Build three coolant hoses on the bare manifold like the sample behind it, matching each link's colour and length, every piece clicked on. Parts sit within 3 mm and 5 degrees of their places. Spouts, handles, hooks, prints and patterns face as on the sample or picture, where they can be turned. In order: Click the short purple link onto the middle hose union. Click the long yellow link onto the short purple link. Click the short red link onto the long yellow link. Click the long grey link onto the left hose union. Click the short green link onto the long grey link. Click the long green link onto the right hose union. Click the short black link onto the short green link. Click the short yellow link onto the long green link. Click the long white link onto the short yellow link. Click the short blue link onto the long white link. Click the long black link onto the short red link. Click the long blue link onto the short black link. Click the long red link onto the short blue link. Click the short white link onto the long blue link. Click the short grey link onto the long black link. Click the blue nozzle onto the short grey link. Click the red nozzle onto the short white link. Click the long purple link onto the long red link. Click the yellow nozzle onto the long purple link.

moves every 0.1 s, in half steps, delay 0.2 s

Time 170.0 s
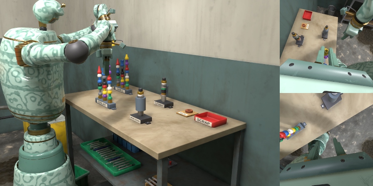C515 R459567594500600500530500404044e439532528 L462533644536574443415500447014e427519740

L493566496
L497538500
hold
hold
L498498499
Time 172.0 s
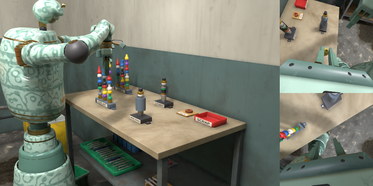C515 R459567594500600500530500404044e439532528 L457560642534576444415498447014e428534742

L500520500
L500514500503500503500
L500508500
L500508500502500501500
hold
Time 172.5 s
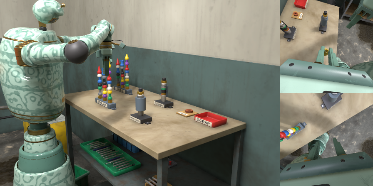C515 R459567594500600500530500404044e439532528 L457560642533576444415498447014e428534742

hold
hold
L501520498505500504500
L503530497506500505500
L501532498
L501530498
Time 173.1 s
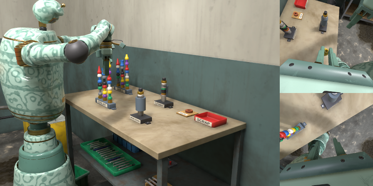C515 R459567594500600500530500404044e439532528 L458560641533576444415498447014e429534742

L500518500
L499510502503500503500
L500508500
hold
hold
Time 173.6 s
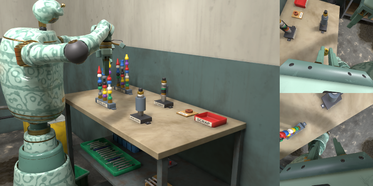C515 R459567594500600500530500404044e439532528 L457560642533577445415498447014e429534742

hold
L498506499502500501509
L498504499500500500500
L498502499
L500500500500502500509
L500492500
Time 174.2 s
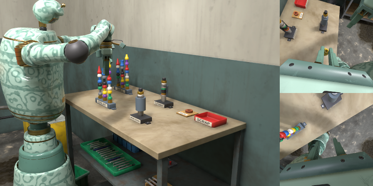C515 R459567594500600500530500404044e439532528 L457560642533576445416498446015e429533742

L498486499
L498486499500500500509
L497490500500500500497
L499498502500500500496
hold
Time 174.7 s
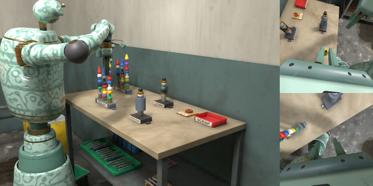C515 R459567594500600500530500404044e439532528 L457558641533577445415498447014e429532742

hold
hold
L498500499500500500496
L498500499500500500532
hold
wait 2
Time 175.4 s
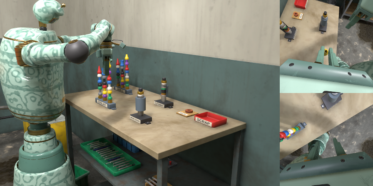C515 R459567594500600500530500404044e439532528 L457558642533577445415498447030e429532742

L499496502
L499478504
L499456510
L499440528
L497438553
L496452581501500498500
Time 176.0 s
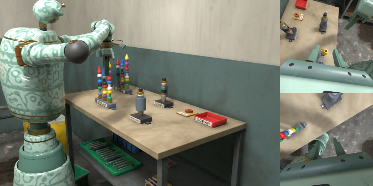C515 R459567594500600500530500404044e439532528 L457554642533577445415498447044e428530742

L496470597
L495480604501500498500
L496484600
L496486584
L496490563
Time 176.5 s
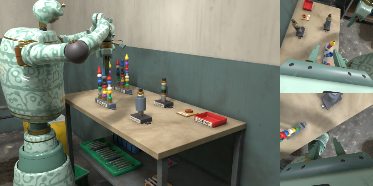C515 R459567594500600500530500404044e439532528 L457543663534576445415499447044e413528755

L498494536
L500498513501500498500
hold
L498500499
hold
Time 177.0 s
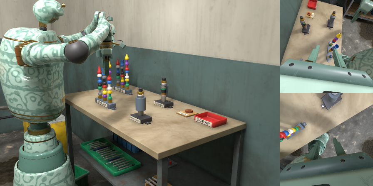C515 R459567594500600500530500404044e439532528 L456540677534576445415500447044e403531761

hold
hold
L499500502
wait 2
L498500499
hold
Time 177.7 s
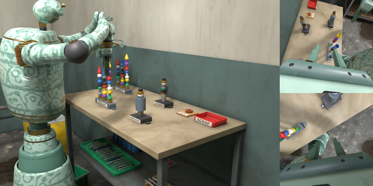C515 R459567594500600500530500404044e439532528 L456541677534576445415500447044e402531762

hold
hold
hold
hold
hold
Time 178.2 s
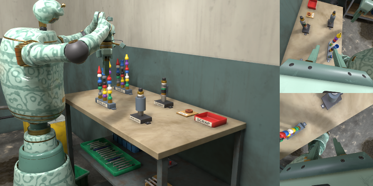C515 R459567594500600500530500404044e439532528 L456541677534576445415500447044e402531762

hold
hold
hold
hold
hold
